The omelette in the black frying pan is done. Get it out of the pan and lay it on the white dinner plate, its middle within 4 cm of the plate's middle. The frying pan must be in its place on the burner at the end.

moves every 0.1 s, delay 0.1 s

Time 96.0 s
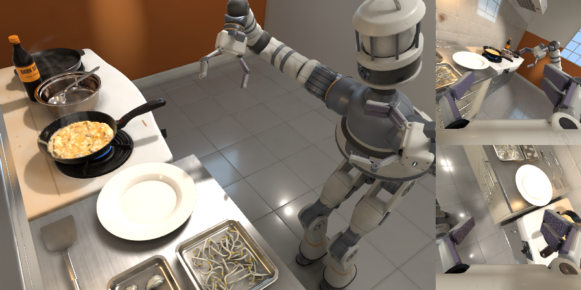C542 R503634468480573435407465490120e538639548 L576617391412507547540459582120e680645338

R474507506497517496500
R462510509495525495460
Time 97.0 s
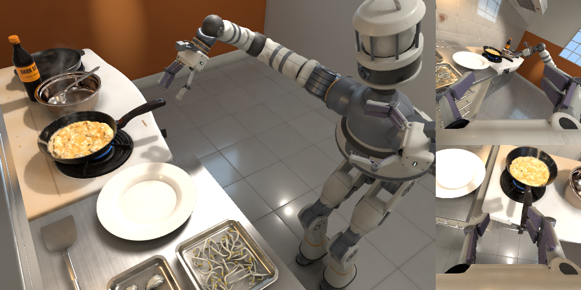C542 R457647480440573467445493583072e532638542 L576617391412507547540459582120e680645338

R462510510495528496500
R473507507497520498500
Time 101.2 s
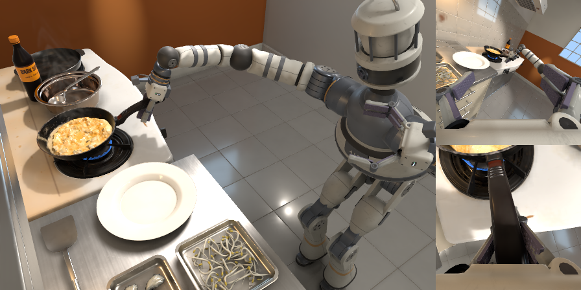C542 R436670480456589487473501596006e520636517 L575617391412507547540459582120e680645338

R512469504505493512500
R516483506507491511500
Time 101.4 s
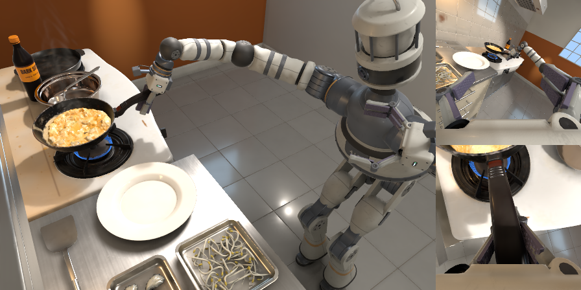C542 R438664481451587490469494595006e521634521 L576617391412507547540459582120e680645338

R517491504507491510500
R516494505507492511500
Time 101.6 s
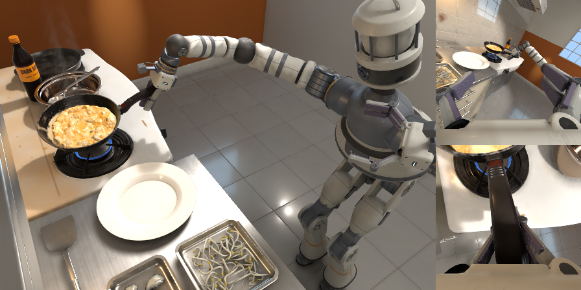C542 R441663482448585492463486592006e523635525 L576617391412507547540459582120e680645338

R517494505507492511500
R516495505507491511500
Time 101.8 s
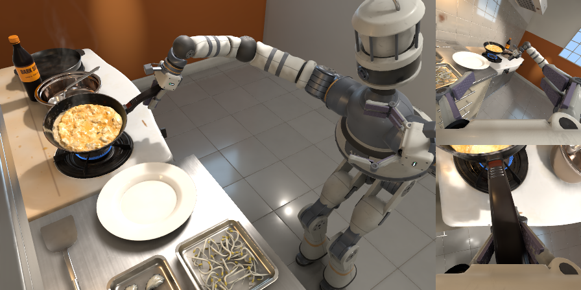C542 R445662483445583496459478588006e524635529 L576617391412507547540459582120e680645338

R516495504506492510500
R512496503504494508500
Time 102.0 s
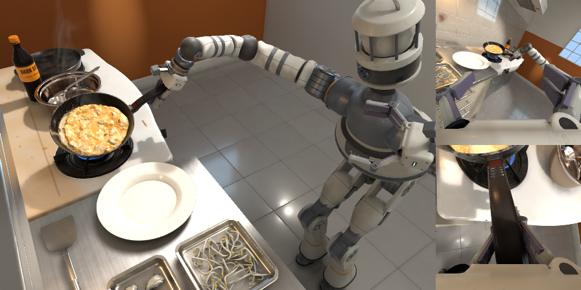C542 R448662484442581498454470584006e526636532 L576617391412507547540459582120e680645338

R508496502501496507500
R504496501499498506500
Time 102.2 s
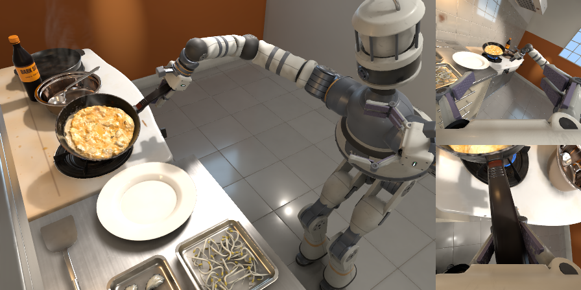C542 R450662485441581499452465581006e527636533 L576617391412507547540459582120e680645338

hold
hold
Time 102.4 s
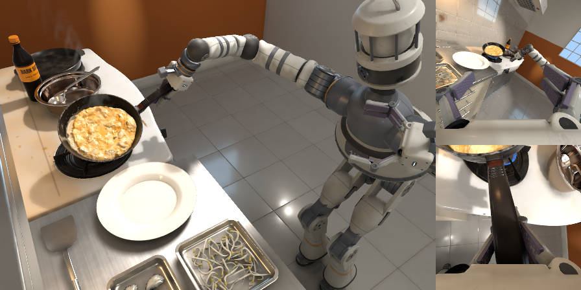C542 R450662485440580500452464580006e527636533 L576617391412507547540459582120e680645338

R500496499494500506500
R500496500493500507500
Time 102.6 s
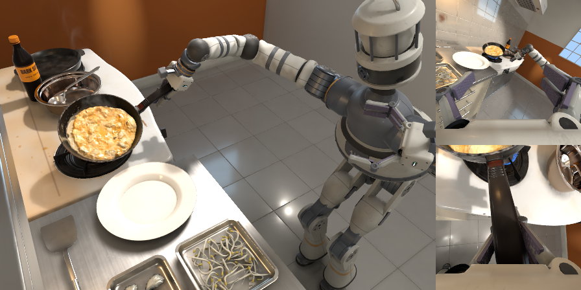C542 R450662485440580500452464580006e527636534 L576617391412507547540459582120e680645338

R501496500493500507500
R501497500494500506500
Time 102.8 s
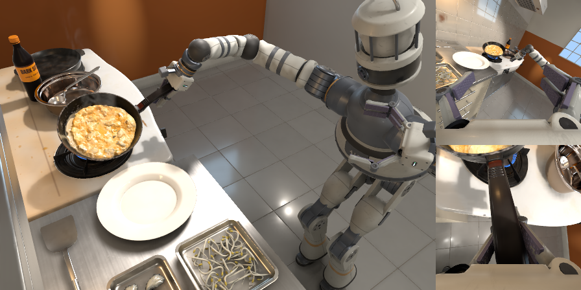C542 R450662485438579498453465581006e528637535 L576617391412507547540459582120e680645338

hold
R500496500495500505500
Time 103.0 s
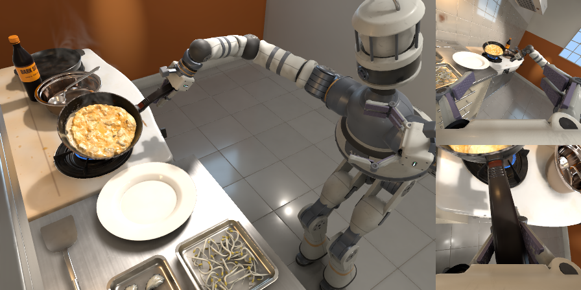C542 R450662485438578498453465581006e528637535 L576617391412507547540459582120e680645338

hold
R501496500497501507500
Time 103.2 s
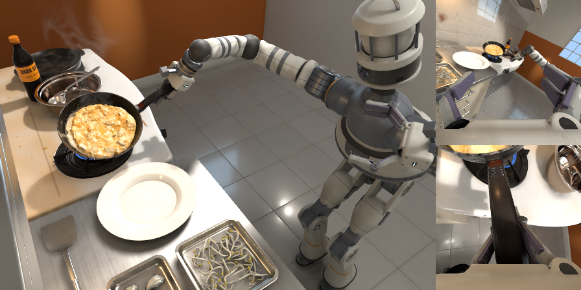C542 R450662485438578497453465581006e528637535 L576617391412507547540459582120e680645338

R503496500501501507500
R504496499504501508500
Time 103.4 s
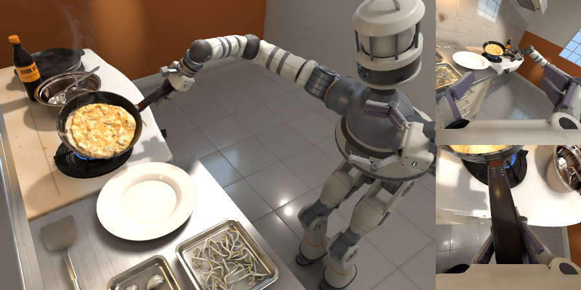C542 R450662485436577501455462581006e528637535 L576617391412507547540459582120e680645338

R504496496505499510500
R503496496504500512500
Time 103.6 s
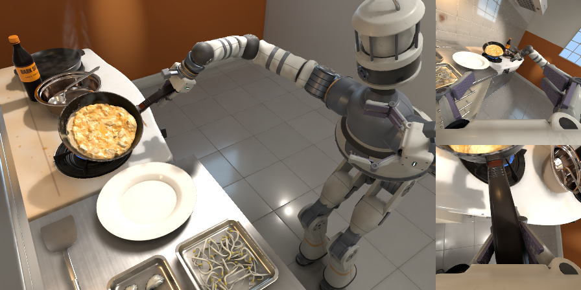C542 R451661485434575506457455578006e527636534 L576617391412507547540459582120e680645338

R503495496503499510500
R503493498502499508500
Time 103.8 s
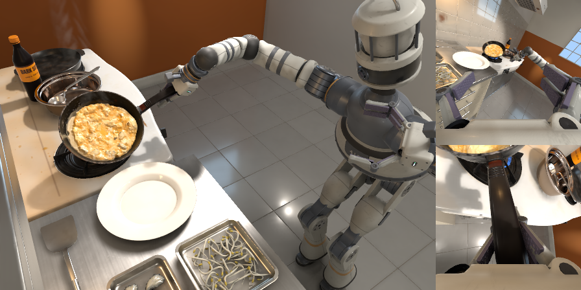C542 R452661484431571509458449575006e527636534 L576617391412507547540459582120e680645338

R502493497501499508500
R501493498500500509500
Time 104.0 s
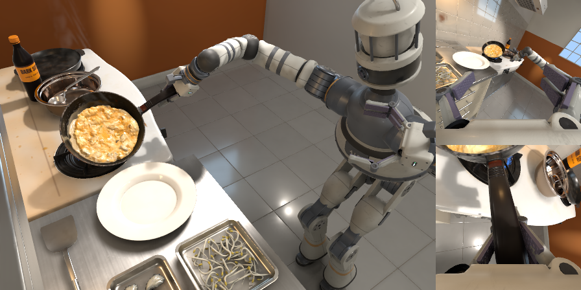C542 R452661483429569512459445573006e527636533 L576617391412507547540459582120e680645338

R500494500500501508500
R499493502500500508500
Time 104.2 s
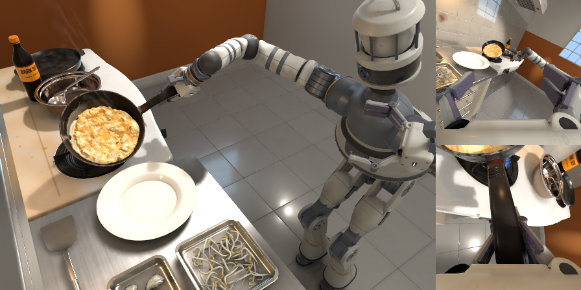C542 R452660483427567514461442571006e526636533 L576618391412507547540459582120e680645338

R497492504500500508500
R496492505500500508500
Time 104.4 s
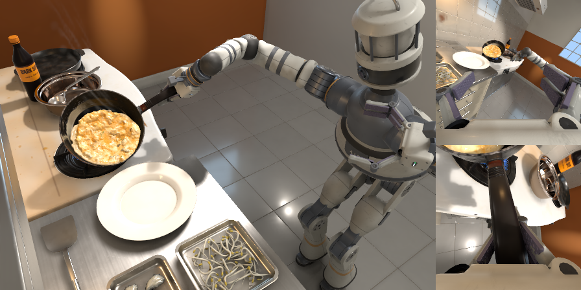C542 R451659484426565516462439569006e526636533 L576617391412507547540459582120e680645338

R496492507500501508500
R496492506499500508500
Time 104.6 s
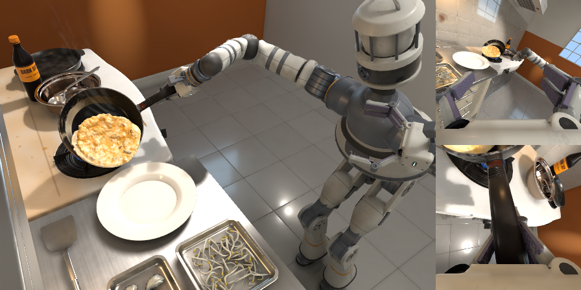C542 R450658485424563519463436567006e526636532 L576618391412507547540459582120e680645338

R496492506498500508500
R497493504
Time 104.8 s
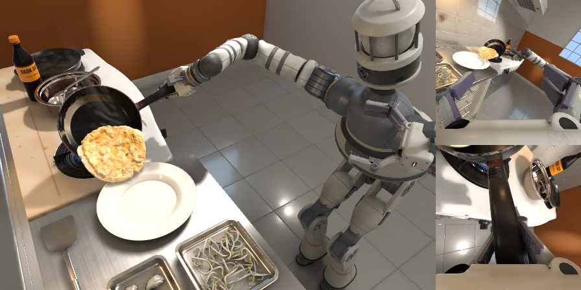C542 R449657487422560520466433566006e527636533 L576617391412507547540459582120e680645338

R499495503497500505500
R500496501
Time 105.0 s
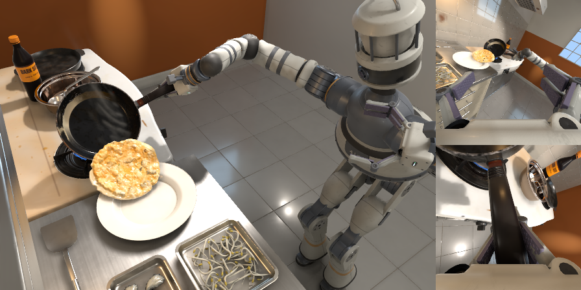C542 R449656487421558520467433566006e527636534 L576617391412507547540459582120e680645338

R500498501498499503500
R500498500
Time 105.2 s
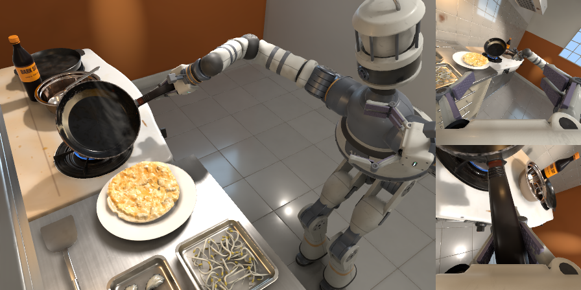C542 R449656488421558519467433566006e527636534 L576617391412507547540459582120e680645338

hold
hold
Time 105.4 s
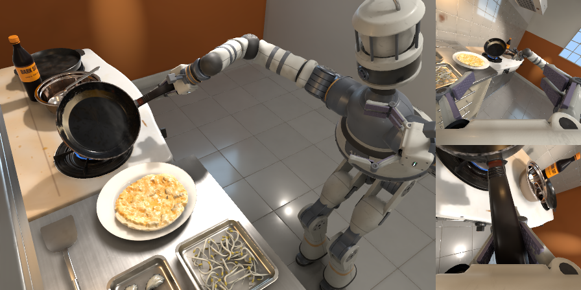C542 R449656488421558519466433566006e527636534 L576618391412507547540459582120e680645338

hold
R499499499495501501500
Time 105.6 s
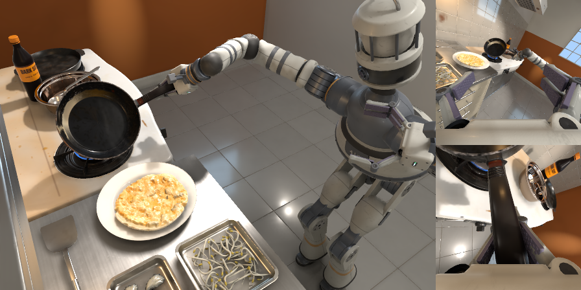C542 R449656487421558519466433566006e527636534 L576618391412507547540459582120e680645338

R497501498492502499500
R495502496489503497500
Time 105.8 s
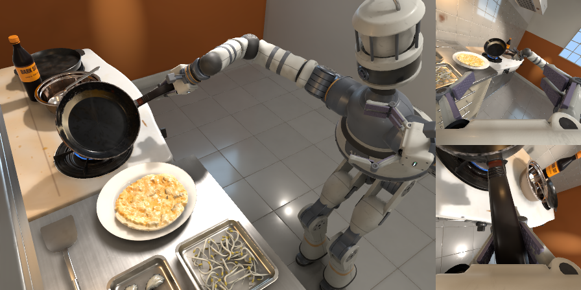C542 R448657487423561518466436569006e527636533 L576617391412507547540459582120e680645338

R493504495486503496500
R492504495483504495500
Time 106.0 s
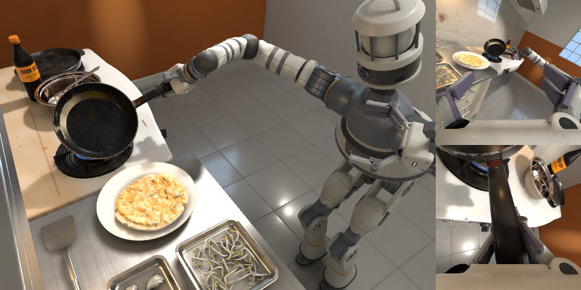C542 R447658486427566515464443574005e526635532 L576618391412507547540459582120e680645338

R491505494481505494500
R490505494481505494500
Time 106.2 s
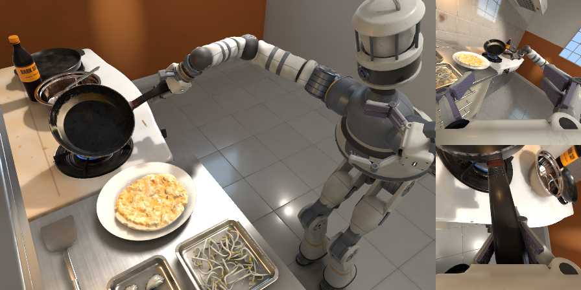C542 R445660485432572510463454581005e525635530 L576617391412507547540459582120e680645338

R490505494482505494500
R490505494482505494500
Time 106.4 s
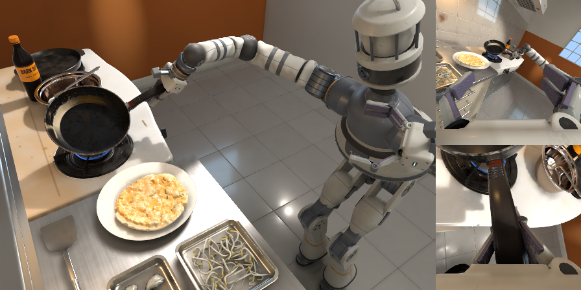C542 R443661484437578504463466587005e524635529 L576618391412507547540459582120e680645338

R491505493482505494500
R490505493481505495500
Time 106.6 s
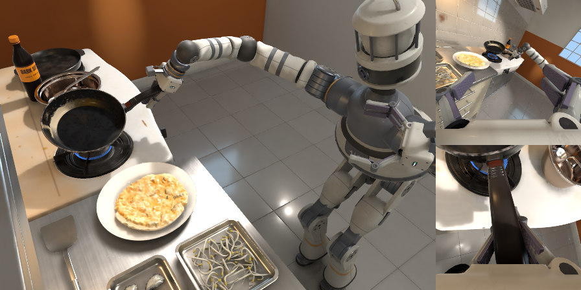C542 R441663483443582497465479591005e523635526 L576617391412507547540459582120e680645338

R490506494482505495500
R491514495485505494500
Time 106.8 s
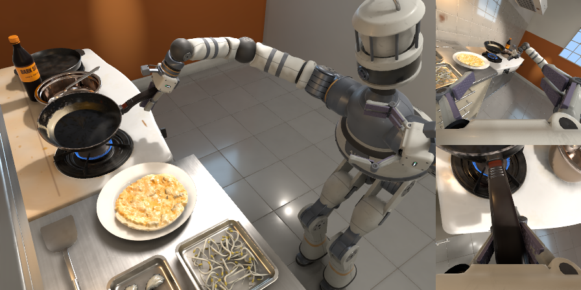C542 R439664482448584489467491594005e522635525 L576617391412507547540459582120e680645338

R493524496488504494500
R495527498493503496500
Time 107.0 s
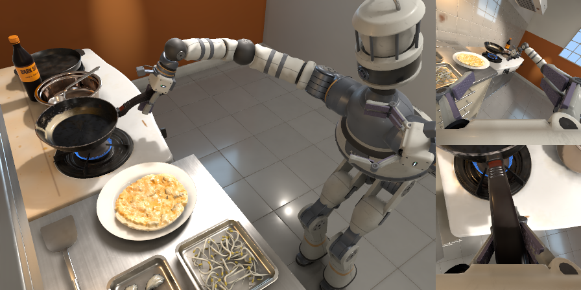C542 R438669481453587484470501595005e521637522 L576618391412507547540459582120e680645338

R498524500497501499500e494510490 Le500500500
R500518500e496508492
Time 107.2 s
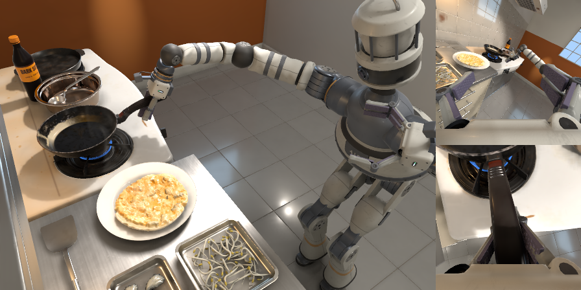C542 R437675480457589484471503596005e520639521 L576617391412507547540459582120e680645338

R500513500499500503500e497506495 Le500501500
R501506501e498504496
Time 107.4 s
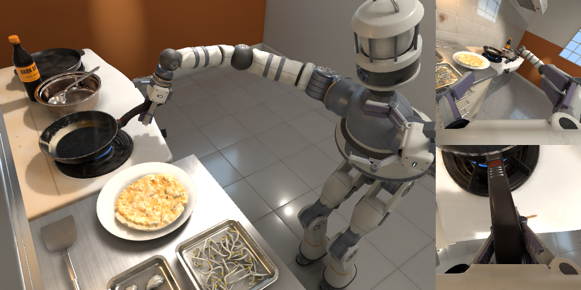C542 R437679480456588484471503596005e520641521 L576618391412508547540459582120e680646338

R502500502e497498492 Le503495502
Re498499494
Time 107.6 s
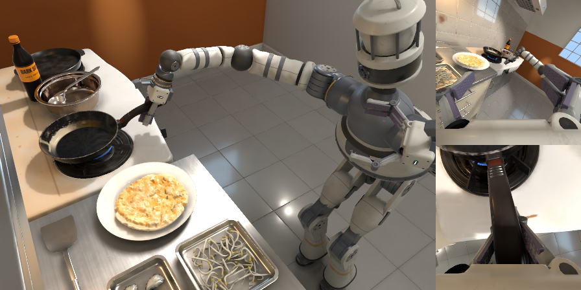C542 R437678480457589484471503596005e520640521 L576617391412507547541460582120e681644339

hold
R501496502
